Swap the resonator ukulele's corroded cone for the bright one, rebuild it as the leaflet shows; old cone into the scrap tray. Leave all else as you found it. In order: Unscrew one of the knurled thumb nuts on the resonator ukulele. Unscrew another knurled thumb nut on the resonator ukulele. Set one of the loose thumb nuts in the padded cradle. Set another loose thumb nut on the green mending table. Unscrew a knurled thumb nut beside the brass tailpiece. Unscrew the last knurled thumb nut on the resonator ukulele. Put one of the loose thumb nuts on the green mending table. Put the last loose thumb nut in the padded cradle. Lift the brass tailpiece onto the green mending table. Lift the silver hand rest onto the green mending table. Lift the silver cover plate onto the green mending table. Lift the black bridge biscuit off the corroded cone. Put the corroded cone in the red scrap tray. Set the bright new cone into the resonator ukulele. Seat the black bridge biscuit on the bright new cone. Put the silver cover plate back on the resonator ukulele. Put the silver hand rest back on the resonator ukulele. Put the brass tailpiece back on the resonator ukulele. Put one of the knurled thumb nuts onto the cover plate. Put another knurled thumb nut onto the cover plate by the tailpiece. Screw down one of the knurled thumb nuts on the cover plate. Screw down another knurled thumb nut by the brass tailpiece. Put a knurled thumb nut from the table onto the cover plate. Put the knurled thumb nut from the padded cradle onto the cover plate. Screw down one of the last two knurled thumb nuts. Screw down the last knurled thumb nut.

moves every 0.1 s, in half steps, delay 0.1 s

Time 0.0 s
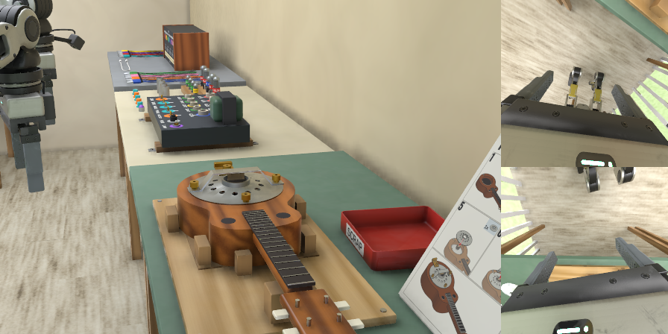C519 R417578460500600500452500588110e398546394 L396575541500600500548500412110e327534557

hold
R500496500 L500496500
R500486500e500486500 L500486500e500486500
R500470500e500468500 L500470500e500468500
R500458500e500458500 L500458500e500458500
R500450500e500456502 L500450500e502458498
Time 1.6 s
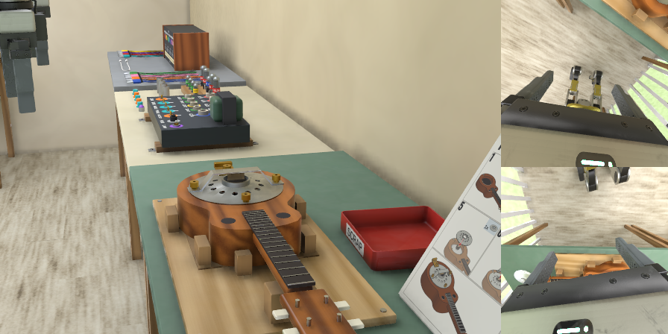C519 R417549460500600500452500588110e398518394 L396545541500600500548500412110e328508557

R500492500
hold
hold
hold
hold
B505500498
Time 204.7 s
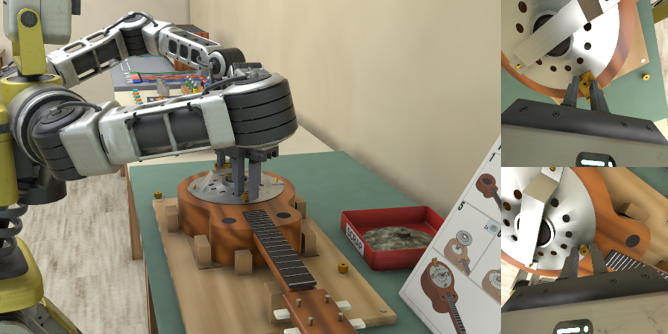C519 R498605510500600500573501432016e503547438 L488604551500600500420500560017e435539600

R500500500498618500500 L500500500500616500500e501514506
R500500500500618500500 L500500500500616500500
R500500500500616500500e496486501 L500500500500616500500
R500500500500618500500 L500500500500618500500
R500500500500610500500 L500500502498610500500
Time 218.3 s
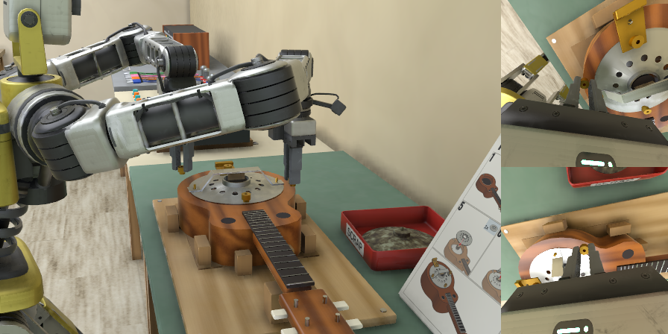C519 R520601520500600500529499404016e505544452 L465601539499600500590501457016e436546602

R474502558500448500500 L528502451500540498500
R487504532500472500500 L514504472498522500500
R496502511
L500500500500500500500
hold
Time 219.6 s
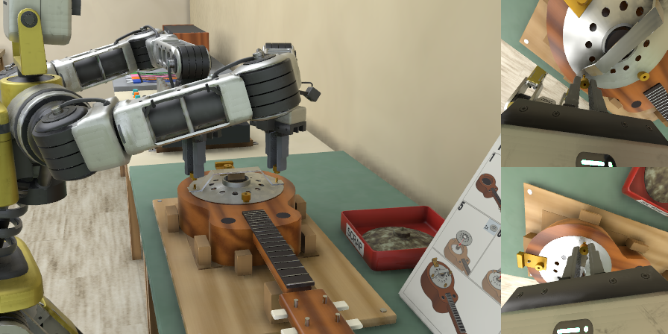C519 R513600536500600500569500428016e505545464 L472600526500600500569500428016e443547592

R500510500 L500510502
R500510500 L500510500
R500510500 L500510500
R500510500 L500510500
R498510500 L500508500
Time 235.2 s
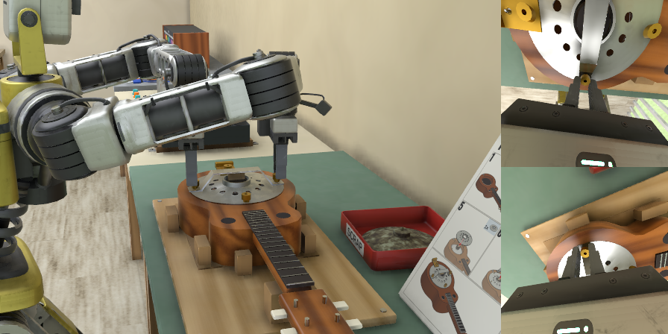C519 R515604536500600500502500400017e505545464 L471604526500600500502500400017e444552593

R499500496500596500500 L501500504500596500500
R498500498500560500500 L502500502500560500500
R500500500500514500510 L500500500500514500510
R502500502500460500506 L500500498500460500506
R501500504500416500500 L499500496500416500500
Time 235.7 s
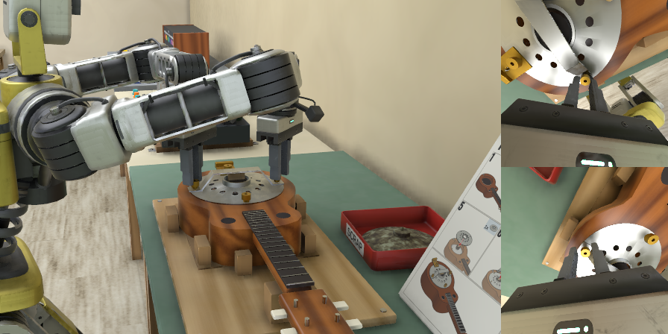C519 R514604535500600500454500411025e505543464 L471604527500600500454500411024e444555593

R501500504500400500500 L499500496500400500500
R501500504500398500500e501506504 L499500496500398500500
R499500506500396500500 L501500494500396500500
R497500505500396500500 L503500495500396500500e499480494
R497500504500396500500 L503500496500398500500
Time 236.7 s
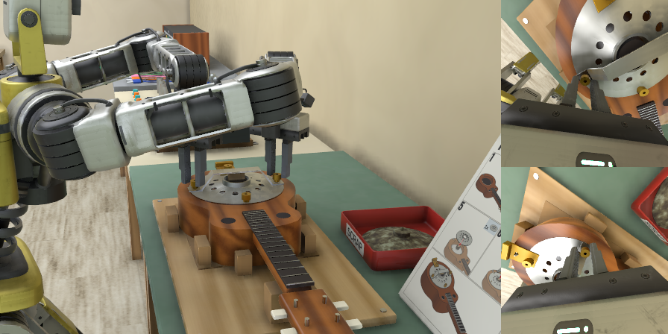C519 R514604537500600500586500449023e506548465 L472604525500600500586500448023e444548591

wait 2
R502500498500544500477 L498500500500544500477
R505500497500588500500 L496500501500588500500
R503498496500602500500e496486497 L497500504500602500500
R503500495500602498500 L497500504500604502500
R501500494500602498500 L497500505500604502500
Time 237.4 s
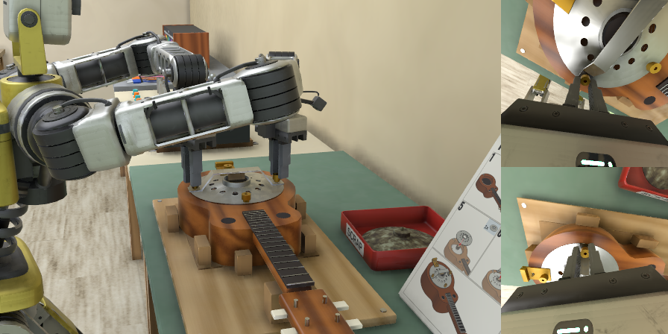C519 R514604537500600500549500413016e506546465 L471604525500600500549500413017e444551592

R501500494500604500500 L499500506500602500500
R499500494500604500500 L501500506500602500500
R499500496500596500500e495482497 L501500504500596500500
R498500498500560500500 L501500504500560500500
R500500500500514500510 L500500502500514500510
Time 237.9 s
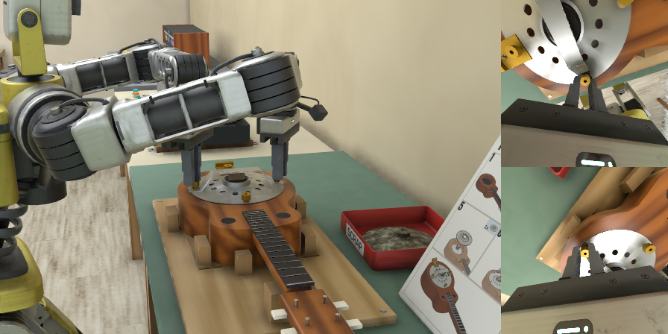C519 R514604535500600500456500410016e505543464 L471604527500600500457500410017e444555593

R502500502500460500507 L498500500500460500506e498488500
R501500504500416500500 L499500496500416500500
R501498504500398500500 L499500494500400500500
R501500504500398500500 L501500494500398500500
R499500506500398500500 L501500494500396500500
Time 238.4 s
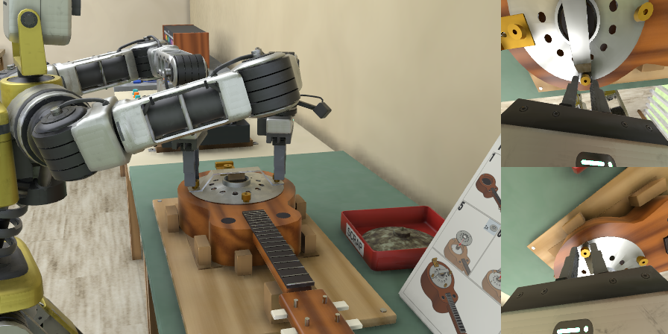C519 R515604536500600500498500400023e505544464 L471604526500600500498500400023e444552593

R497500505500396500500 L501500494500396500500
R497500504500396500500 L503500496498398500500
R497500504500404500500 L503500496498404500500
R498500502500440500500 L502500498500440500500
R498500500500486500477e500496502 L500500500500486500477
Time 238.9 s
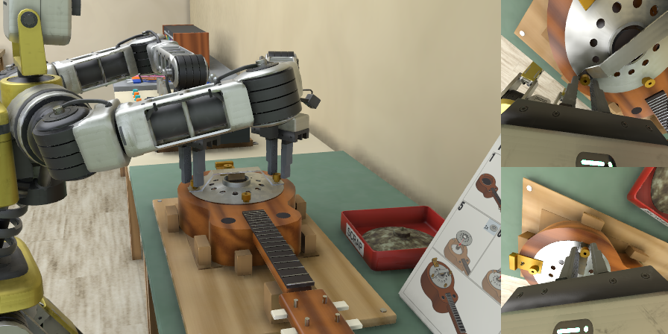C519 R514604537500600500581500441023e506548465 L471604525500600500581500441023e444549592

R500500498500542500500 L498500502500540500500
R502500498500584500500 L497500504500584500500
R505500497500600500500 L497500504500602500500
R503500496500602500500e496484497 L497500505500602500500e499508504
R503500496500604500500 L499500506500602500500
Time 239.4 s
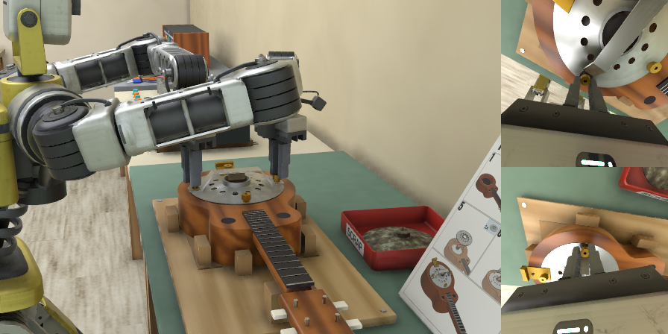C519 R514604536500600500549500413016e506547465 L471604525500600500549500413017e444551592

R501500494500604500500 L499500506500604500500
R501500494500604500500 L501500506500604500500
R499500496500596500500 L501500504500596500500
R500500498500560500500 L502500502500558500500
R500500498500514500510 L500500500500514500510
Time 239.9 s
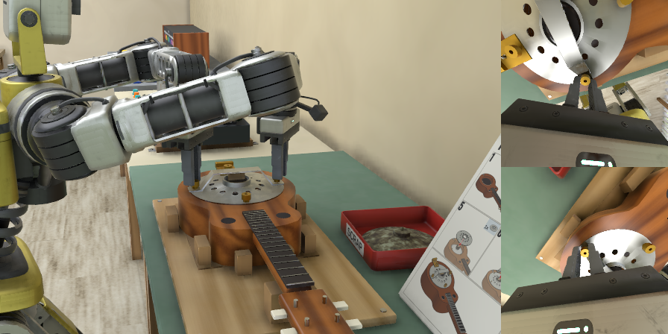C519 R514604535500600500456500410016e505543464 L471604527500600500456500410017e444554593

R502500502500460500507 L500500498500460500506
R501500504500416500500 L499500496500418500500
R501500504500398500500 L499500496500400500500
R501500504500398500500e501506504 L499500496500396500500
R499500506500398500500 L501500494500396500500
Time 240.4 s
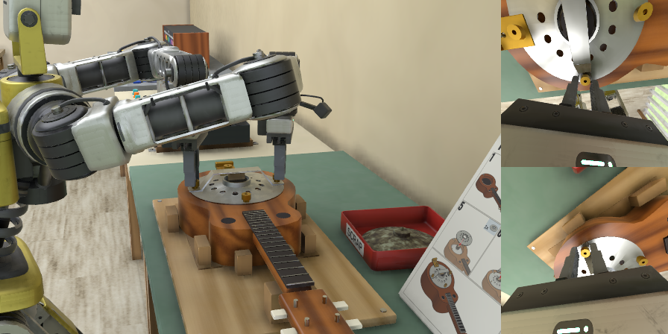C519 R515604536500600500498500400023e506545464 L471604526500600500498500400023e444553593

R497500505500396500500 L503500495500398500500e499480494
R497500504500396500500 L503500496500398500500
R497500504500404500500 L503498496500404500500
R497502504500440500500 L502500498500440500500
R498500502500486500477 L500500498500486500477
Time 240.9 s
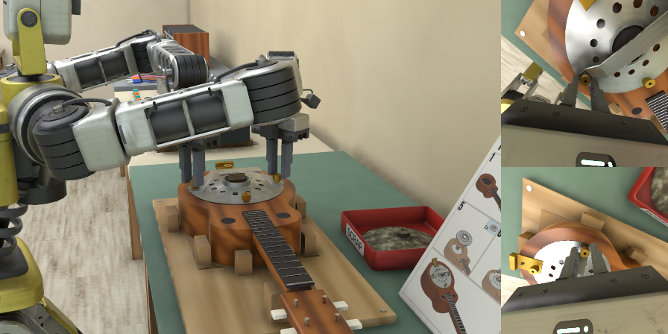C519 R514604537500600500581500441023e506547465 L471604525500600500581500441023e444549591

R500500498500542500500 L498500500500540500500
R503500496500584500500 L497500504500584500500
R503500496500600500500e497486495 L497500504498602500500
R503500495500602500500 L497500505498602500500
R501500494500602498500 L499500506500602500500
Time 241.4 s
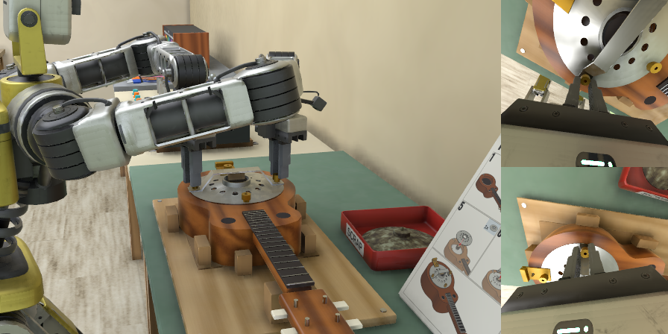C519 R514604537500600500549500413016e506546465 L471604525500600500549500413017e444551592

R501500494500604498500 L499500506500604500500
R499500494500604500500 L501500506500604500500
R499500496500596500500 L501500504500596500500
R498500498500560500500 L502500502500558500500
R500500500500514500510e498494502 L500500500500514500510
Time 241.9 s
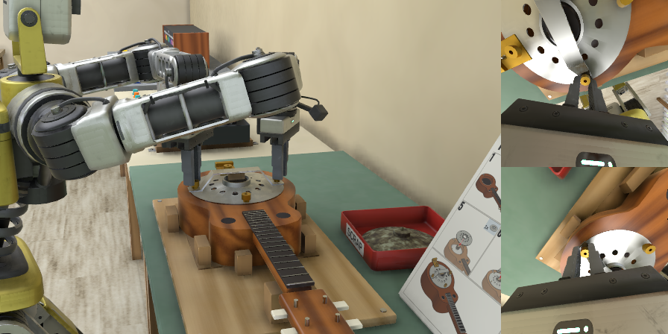C519 R514604535500600500457500410016e505544464 L471604527500600500456500410017e444555593

R502500502500460500507 L500500498500460500506
R501500504500418500500 L499500496500418500500e498484498
R501500504500400500500 L499500496500400500500
R501500506500396500500 L499500496500396500500
R499500506500396500500 L501500494500396500500
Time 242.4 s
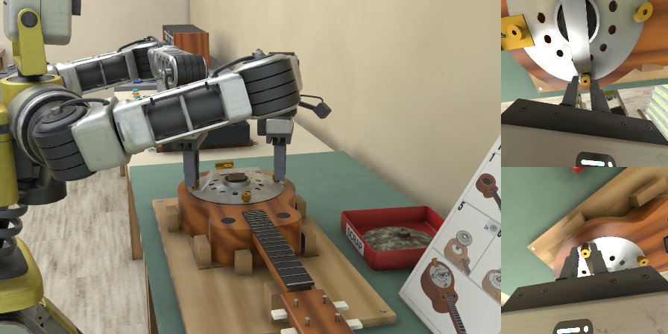C519 R515604536500600500497500400023e505545464 L471604526500600500498500400023e444553593

R497500504500396500500e502506502 L501500494500398500500
R497500504500398500500 L503500496500398500500
R495500503500404500500 L503500496500404500500
R497500504500440500500 L502500498500440500500
R500500500500486500477 L502500498500486500477
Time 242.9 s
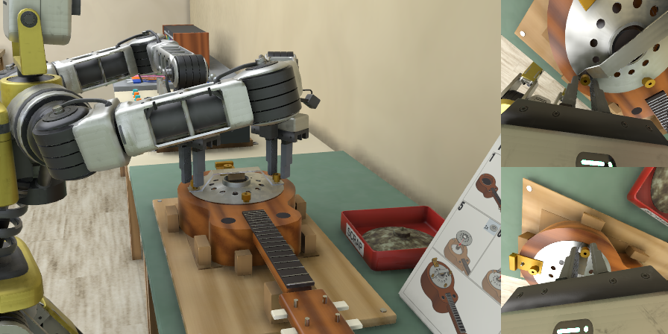C519 R514604537500600500581500441023e506547465 L471604525500600500581500441023e444549591

R502500498500540500500 L500500502500540500500
R503500496500584500500 L497500504500582500500
R503500496500602500500 L497500504500600500500
R503500495500604500500e497486495 L497500505500604500500
R501500494500602500500 L499500506500604500500
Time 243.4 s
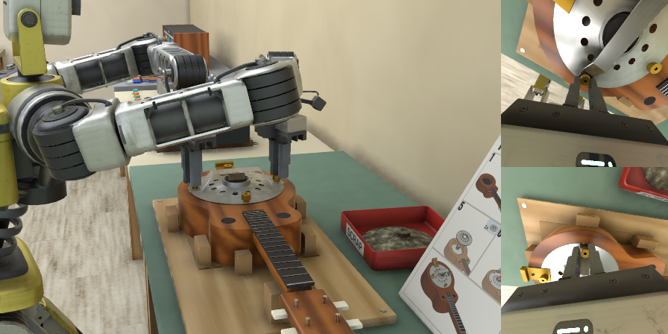C519 R514604537500600500549500413016e506547465 L471604525500600500549500413017e444551592

R501500494500602500500 L499500506500604500500
R499500494500604500500 L501500506500604500500
R499500496500596500500 L501500504500596500500
R498500498500560500500e496488497 L501500504500558500500
R500500500500514500510 L500500502500514502510
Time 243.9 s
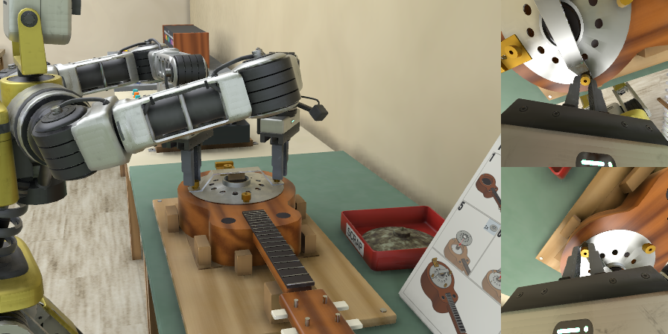C519 R514604535500600500457500410016e505544464 L471604527500600500456500410017e444555593

R502500502500460500507 L500500498500460502506
R501500504500416500500 L499500496500416500500e498484498
R501500504500400500500 L499500494500400500500
R499500506500398500500 L499500494500398500500
R499500506500396500500 L501500494500396500500
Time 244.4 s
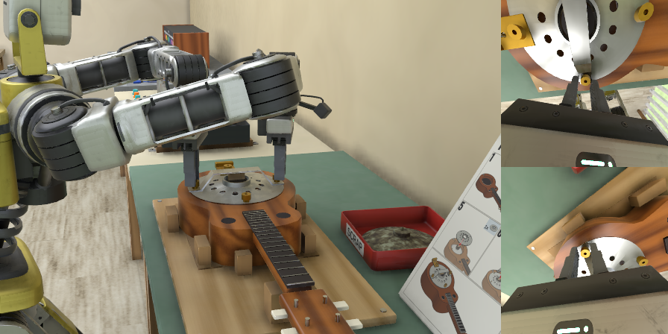C519 R515604536500600500498500400023e505545464 L471604526500600500498500400023e444553593

R499500504500396500500e502506502 L501500496500396500500
R497500504500398500500 L503500496500398500500
R495500503500404500500 L503500496500404500500
R497500504500440500500 L503500496500440500500
R500500502502480500500 L502500498500480500500
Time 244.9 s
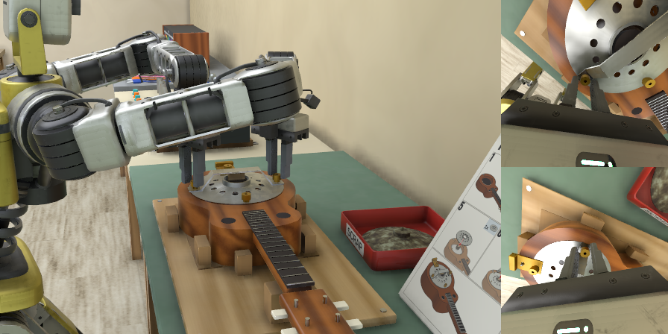C519 R514604537500600500581500441023e506548465 L471604525500600500581500441023e444550591

L500500500
R500500498500500500500
hold
R500500500
R500500500500508500477 L500500500500506500477
R502500498500544500500 L498500502500544500500
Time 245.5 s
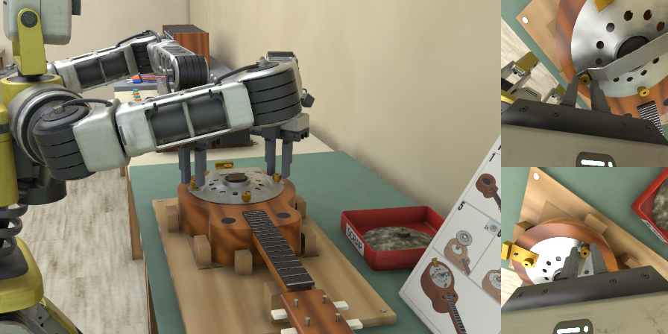C519 R514604537500600500586500449023e506548465 L472604525500600500586500448023e444549591

R503500496500582500500 L497500504500582500500
R503500496500600500500e496486497 L497500504500600500500
R503500495500602500500 L499500506500602500500
R501500494500604500500 L499500506500604500500
R501500494500604500500 L501500506500604500500e499506504
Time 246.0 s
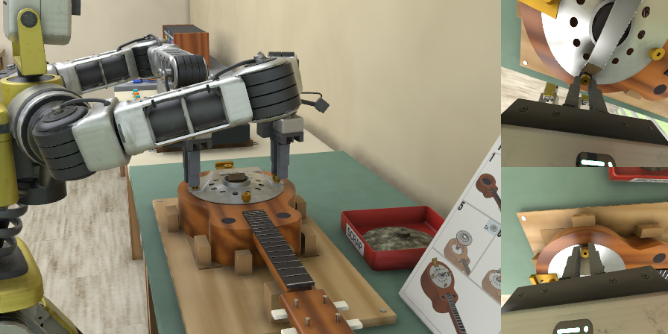C519 R514604536500600500531500405016e506546465 L471604526500600500531500405017e444552592

R499500494500602500500 L501500506500602500500
R499500496500596500500 L501500504500596500500
R498500498500560500500 L502500502500560500500
R500500500500514500510 L500500500500514500510
R502500502500460500507 L500500498500460500506
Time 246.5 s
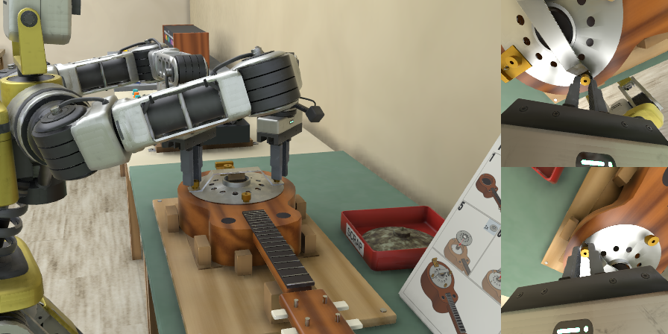C519 R514604535500600500450500414016e505543464 L471604527500600500450500414017e444555593

R501500504500416500500 L499500496500416500500
R501500504500400500500e501506504 L499500496500400500500
R499500504500398500500 L499500496500398500500
R499500506500396500500 L501500494500396500500
R499500506500396500500 L503500495500396500500
